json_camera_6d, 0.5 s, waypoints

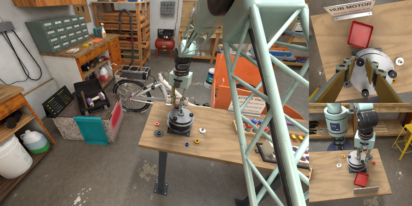R 154 16 947, 0 80 60, 88 29 -39, 35. Base. Camera 732, 0 -80 -60
{"arm": {"position": [0.154, 0.016, 0.947], "rotation": [0.481, -0.531, 0.697, 0.877, 0.289, -0.385], "gripper": 0.035}, "base": [0.000, 0.000, 0.000]}

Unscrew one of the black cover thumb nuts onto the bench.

{"arm": {"position": [0.153, 0.016, 0.947], "rotation": [0.967, -0.152, 0.203, 0.254, 0.583, -0.772], "gripper": 0.035}, "base": [0.000, 0.000, 0.000]}
